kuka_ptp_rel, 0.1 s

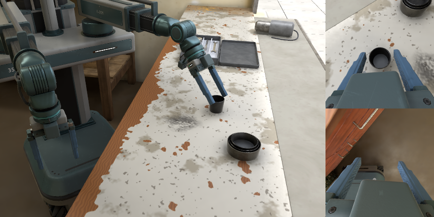R joints 3 83 88 0 -90 3, 620 -197 683, -1 0 -100, -11 -99 0, 80. L joints 13 28 56 1 -49 0, 677 309 742, 65 13 -75, 22 -98 1, 59. Torso joints 432. Camera 1272 -290 1217, -71 46 -53, 55 84 0

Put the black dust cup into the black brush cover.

L: PTP_REL {A1 -0.05, A2 0.4, A3 0.4, A4 -0.06, A5 -0.32, A6 0.19}
